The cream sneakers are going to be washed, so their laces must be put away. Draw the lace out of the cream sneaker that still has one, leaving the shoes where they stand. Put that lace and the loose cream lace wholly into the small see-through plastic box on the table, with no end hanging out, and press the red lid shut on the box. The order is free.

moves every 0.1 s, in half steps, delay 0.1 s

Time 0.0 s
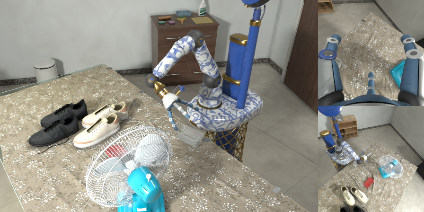C533 R534720557568554450434513426142t500418647i571541647m429541647e547650636

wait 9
R499500503
R490506513501496504500t500506500i495497500m505497500
R479512528501492508500t500512500i490494500m510494500
R466520544502488514500i490494500m510494500
R457526558504484520500t500509499i491495499m509495499
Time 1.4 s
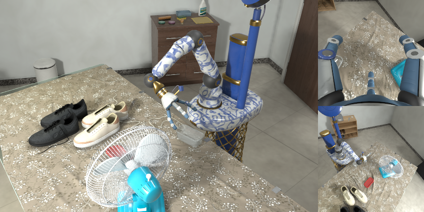C533 R531722561567557453437511423130t500427647i564537647m437537647e545650637

R448530568504482522500t500506500i491495500m509495500
R444534574505480524500t500505500i490495500m510495500
R441536578506480526500t500506500i490494500m510494500
R441536578506478526500t500507500i490494500m510494500
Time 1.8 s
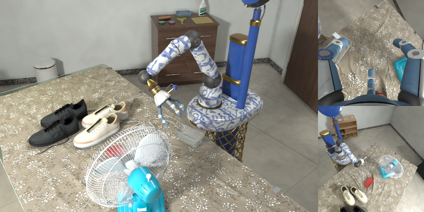C533 R519729576562569463446503416108t500435647i553531647m447531647e542651639

R443536577506478526500t500508500i490494500m510494500
R443536577506480526500t500508500i490494500m510494500
R443534577506480526500t500508500i490494496m510494496
R443534577506478526500t500508500i490494492m510494492
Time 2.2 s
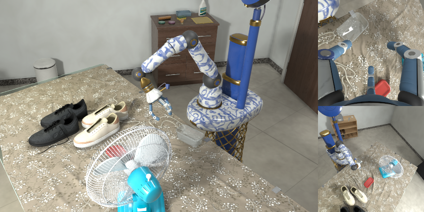C533 R506738593553581474460497408084t500444647i541524647m459524647e539652641

R443536577507478527500t500509500i490494488m510494488
R443536577507480527500t500509498i490494489m510494489
R443536577506480526500t500512493i490495493m510495493
R441538578506478526500t500512489i490495497m510495497
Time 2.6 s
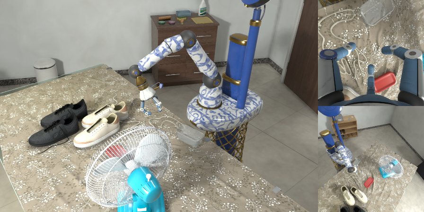C533 R493746610540591485475494403056t500455646i528516634m472516634e536653644

R442538575507478527500t500512488i495497499m505497499
R446538574507480527500t500511492i495497500m505497500
R452540562505482524500t500508496
R454542553504484520500t500507499
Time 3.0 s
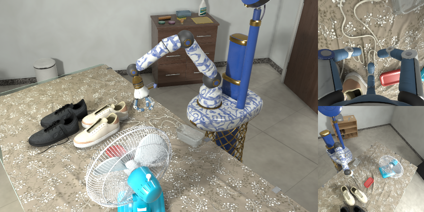C533 R480754626524597493492495400035t500470633i520512633m480512633e533654646

R460544540503486518500t500505500
R466544533505488517500t500502501e485512495
R468546528504488516500t500503500e484512493
R470548523502490516500
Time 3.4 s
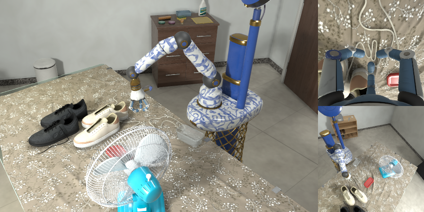C533 R471764635512599497503497400029t500476633i519511633m481511633e529657646

R468548523502490516500
R471546520503490514500
R476538516502492510500
R486526512501494508500
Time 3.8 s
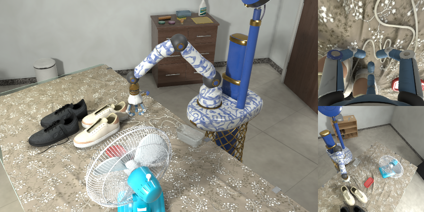C533 R464774640503600499511499401028t500478633i519511633m481511633e525661647

R494510507
R498502501
hold
hold
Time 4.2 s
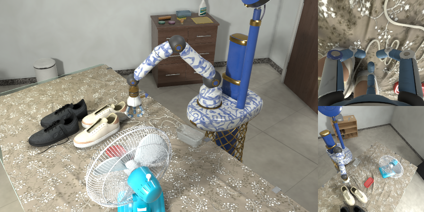C533 R462777641500600500513500401028t500478633i519511633m481511633e524661647

R496518501500494500500
R490536502500488500500t500501500
R488540503502486499500
R490536502500488500500
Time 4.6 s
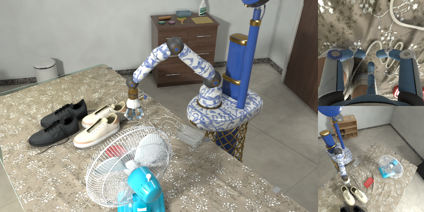C533 R461783641500600500519500402027t500478633i519511633m481511633e520665647

R494530500
R496522501500498500500
R500518500
R500516500
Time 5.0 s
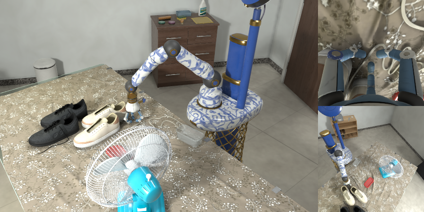C533 R460788641500600500523500403027t500479633i519511633m481511633e517669647

hold
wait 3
R500502500
R500504500
hold
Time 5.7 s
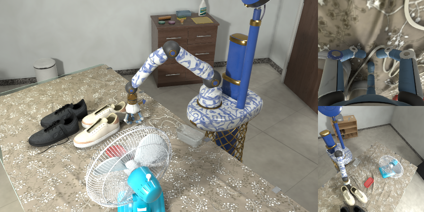C533 R460790641500600500522500403027t500479633i519511633m482511632e516669647

R503504501t500505500i495497500m504497500
hold
hold
Rt500504500i496497500m504498500
R500502500i496497500m504498500
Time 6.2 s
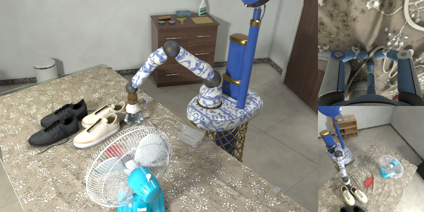C533 R460790641500600500522500403016t500484632i514508632m486508632e517669647

Rt500504500i496498500
Rt500504500i496498500m504498500
Rt500504500i496498500m504498500
Rt500504500i496498500
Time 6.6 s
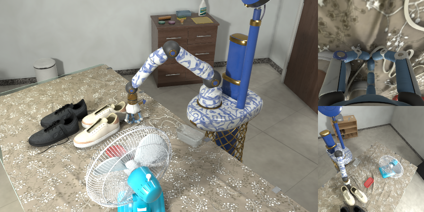C533 R460790641500600500522500403006t500489632i509505632m490506632e517669647

R500504500t500504500i496498500m504498500
Rt500504500i496498500
R500502500t500504500i496498500m504498500
Rt500505500i496497500m504497500
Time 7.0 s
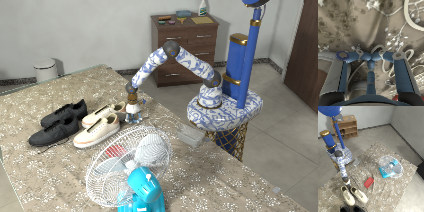C533 R460789641500600500522500403001t500492633i507504633m492505633e517669647

Rt500500499i500500499
Rt500503498i496498497m503498497
R500504500t500506495i492495494m507496494
Rt500509494i489494492m510494492
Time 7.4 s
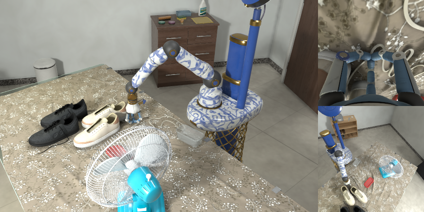C533 R460789641500600500522500403000t500492633i506505633m493504633e517669647

R500502500i489493492
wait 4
R500482500
R500462500
R501446497
R501438491499500503500
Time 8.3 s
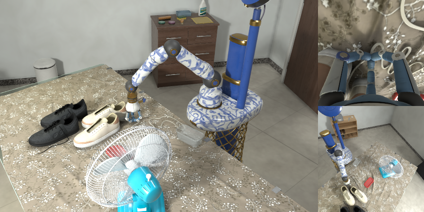C533 R460784641500600500522500403000t500492633i506504633m493504633e520665648

R501434471498498505500
R504436451495496509500
R505438427493496514500
R509442415491496516500
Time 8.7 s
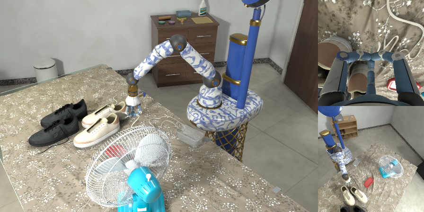C533 R461770633495600497524499403000t500492633i506504633m493504633e529657646

R509442406492494518500
R508444406492494518500
R508444406492494518500
R509442406490494519500
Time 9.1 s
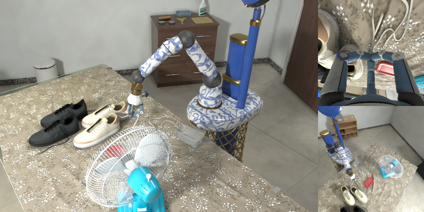C533 R462758613482598491528497404000t500492633i506504633m493504633e539652642

R516444405490492517500
R521446407490490517500t500509494
R530448408490488517500
R540452411488486518500
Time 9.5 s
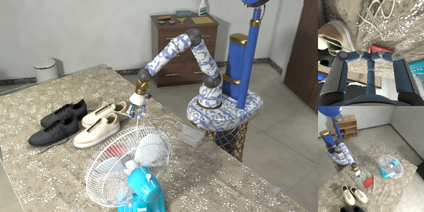C533 R466745592470594482535494407000t500492633i506504634m493504633e548648640

R549456413487484516500
R556458415488482513500
R562460417488480513500
R564462418488478513500
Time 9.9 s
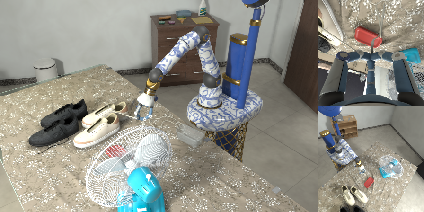C533 R477736573462588470547491412000t500492634i506504634m493504634e557645641

R567464419488476513500
R565464420488478513500
R564462418488478513500
R566462417488478513500
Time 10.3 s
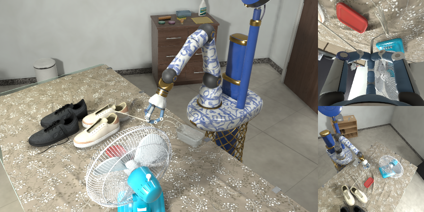C533 R492727556460580456562489422000t500492634i506504634m493504634e563643641

R576456405491478510500
R586448388493478505500
R602440366494478502500
R612436356494476502500e515518440
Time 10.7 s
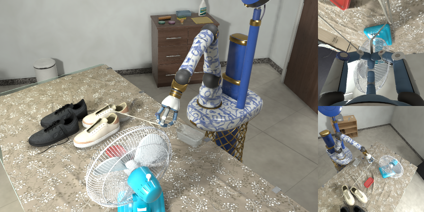C533 R510717533463575445575489434000t500492634i506504634m493504634e566644635

R620432348493472503500
R619432351493472503500
R600442374494476502500
R578454400494482502500
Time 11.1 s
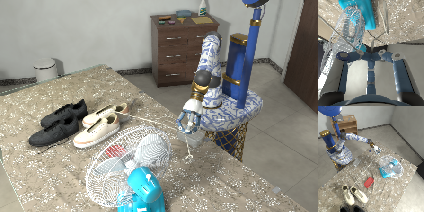C533 R536702501473573437586488450000t500492634i506504634m493504634e569651619

R552466432494488502500
R530480458496492501500
R514490481
hold
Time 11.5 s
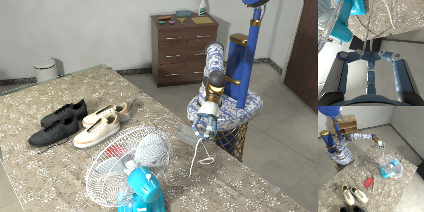C533 R547696488478571433590488458000t500492634i506505634m493504634e570657610

R498498501498498501500
hold
hold
hold
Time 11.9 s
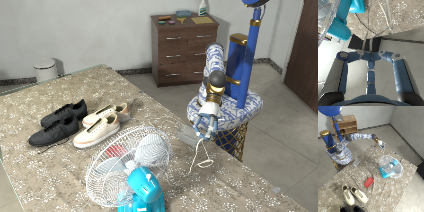C533 R547696488478571433590488458000t500492634i506505634m493504634e569657611

hold
hold
hold
hold
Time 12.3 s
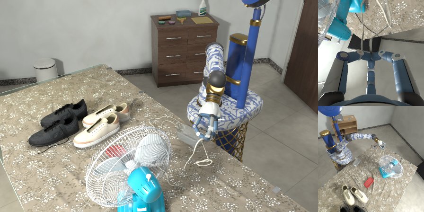C533 R547696488478571433590488458000t500492634i506505634m493504634e569657611

hold
hold
hold
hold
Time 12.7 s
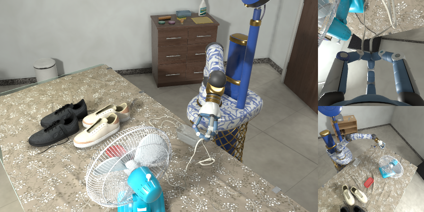C533 R547696488478571433590488458000t500492634i506505634m493504634e569657611

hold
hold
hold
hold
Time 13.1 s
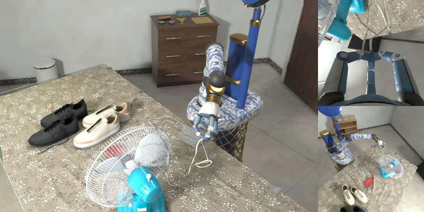C533 R547696488478571433590488458000t500492634i506505634m493504634e569657611

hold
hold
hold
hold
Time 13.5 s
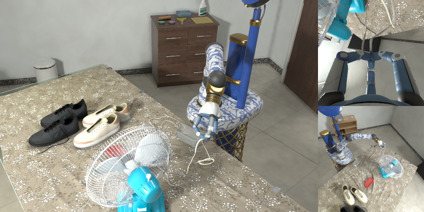C533 R547696488478571433590488458000t500492634i506505634m493504634e569657611

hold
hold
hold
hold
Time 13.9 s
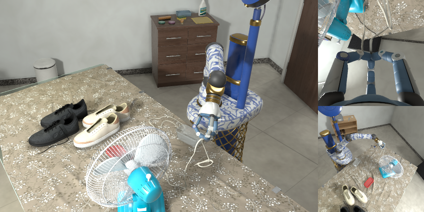C533 R547696488478571433590488458000t500492634i506505634m493504634e569657611

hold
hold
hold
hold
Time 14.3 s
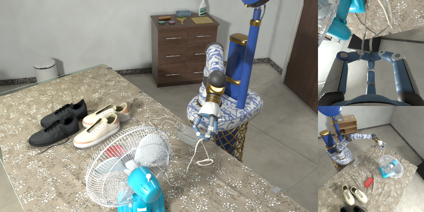C533 R547696488478571433590488458000t500492634i506505634m493504634e569657611

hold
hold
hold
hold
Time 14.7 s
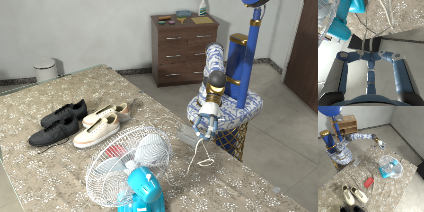C533 R547696488478571433590488458000t500492634i506505634m493504634e569657611

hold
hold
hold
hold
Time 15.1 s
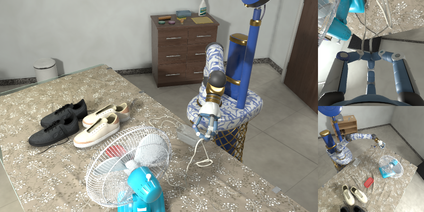C533 R547696488478571433590488458000t500492634i506505634m493504634e569657611

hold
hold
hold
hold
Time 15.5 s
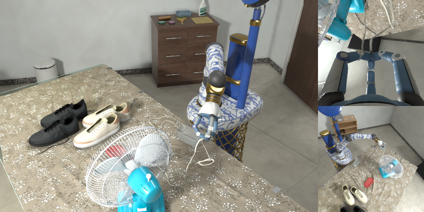C533 R547696488478571433590488458000t500492634i506505634m493504634e569657611

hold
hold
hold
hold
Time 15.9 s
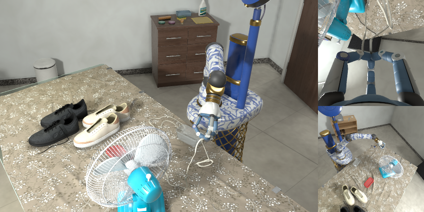C533 R547696488478571433590488458000t500492634i506505634m493504634e569657611

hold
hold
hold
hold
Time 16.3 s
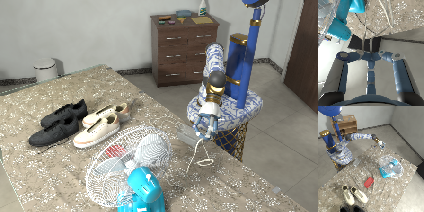C533 R547696488478571433590488458000t500492634i506505634m493504634e569657611

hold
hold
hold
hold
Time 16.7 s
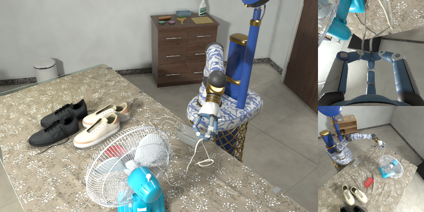C533 R547696488478571433590488458000t500492634i506505634m493504634e569657611

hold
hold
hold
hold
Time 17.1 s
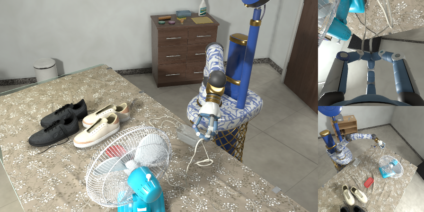C533 R547696488478571433590488458000t500492634i506505634m493504634e569657611

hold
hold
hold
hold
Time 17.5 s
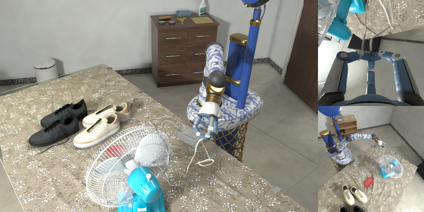C533 R547696488478571433590488458000t500492634i506505634m493504634e569657611

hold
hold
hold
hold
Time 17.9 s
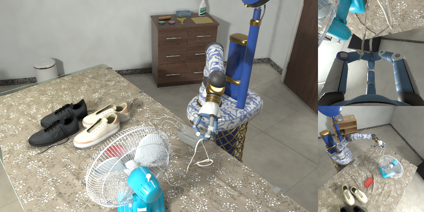C533 R547696488478571433590488458000t500492634i506505634m493504634e569657611

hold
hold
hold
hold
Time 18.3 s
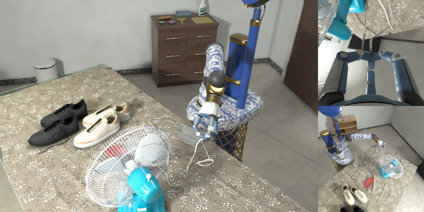C533 R547696488478571433590488458000t500492634i506505634m493504634e569657611

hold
R496486512501498504500
R489470526503496507500
R481454544503492512500
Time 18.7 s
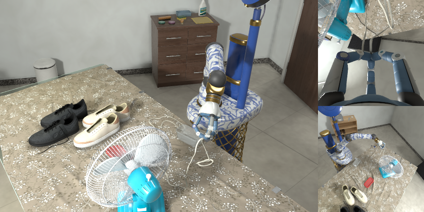C533 R546694490478571433591490459000t500492634i506505634m493504634e569655613

R478442558504490516500
R474432569506488519500
R471426572506488521500
R471424572506488519500
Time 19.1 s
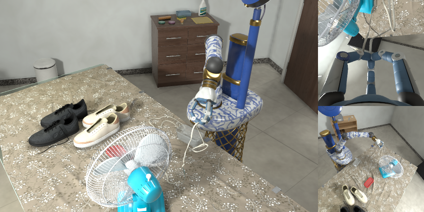C533 R541681503474569433594503467000t500492634i506505634m493504634e569647626

R471424572506486519500
R470424575506486521500
R472424574506486521500
R471426572506488521500
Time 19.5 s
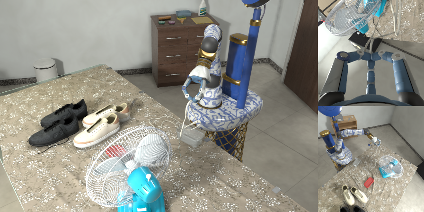C533 R534664519470567432595519477000t500492634i506505634m493504634e571642639

R469426573506488521500
R472426574506486521500
R477424576506486521500
R482426578509484522500
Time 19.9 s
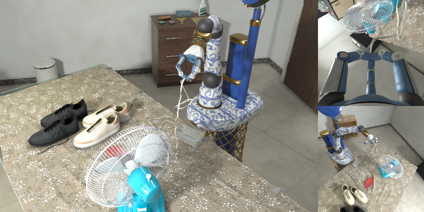C533 R528648535466565432593536488000t500492634i506505634m493504634e574640649

R488428578510482524500
R495432579509482527500
R502436581509480529500
R512440579511478528500
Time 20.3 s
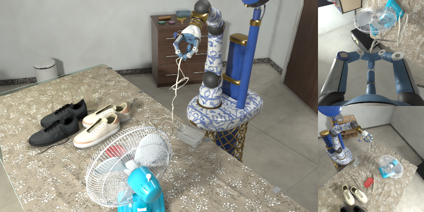C533 R525633552463562431584553502000t500492634i506505634m493504634e579639658

R519446574511480528500
R526454571511480528500
R530456570513478527500
R534460568513478527500
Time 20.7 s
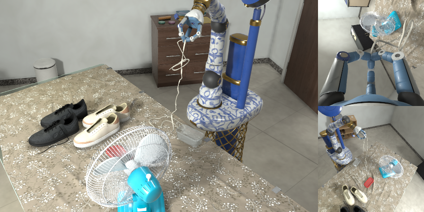C533 R530621569461559429569570520000t500492634i506505634m493504634e584639666

R535462566512480525500
R538462567510480526500
R534462564512478525500
R522464556514482524500e496502517
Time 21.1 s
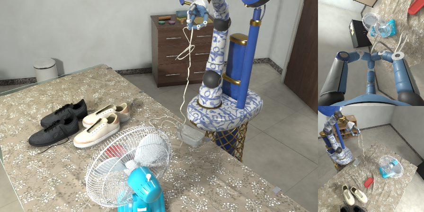C533 R538613583460557428549580535000t500492634i506505634m493504634e588640674

R508466542513488523500e473500509
R500470537514490518500e453498506
R493480531515492516500e444498499
R488490524516494513500e441500492
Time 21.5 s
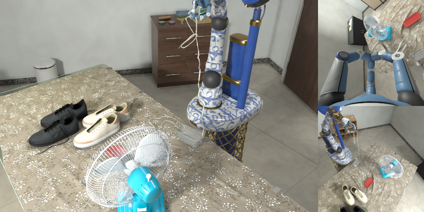C533 R539606593458557429532582548000t500492634i506505634m493504634e580640676

R490500519517496510500e444502490
R498530512518498501500e461504511
R507558506516500491500e479506532
R510556503511500491500e491508532
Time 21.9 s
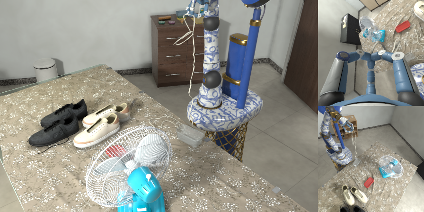C533 R538610597458564435527577558000t500492634i506505634m493504634e571640678

R507538501507500495500
R504518499503500497500
hold
hold
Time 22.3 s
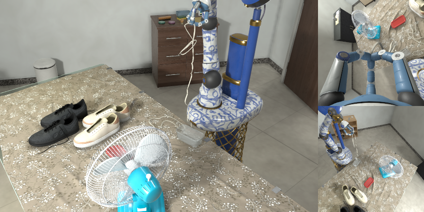C533 R539617597460568438530573561000t500492634i506505634m493504634e570641681

hold
hold
hold
hold
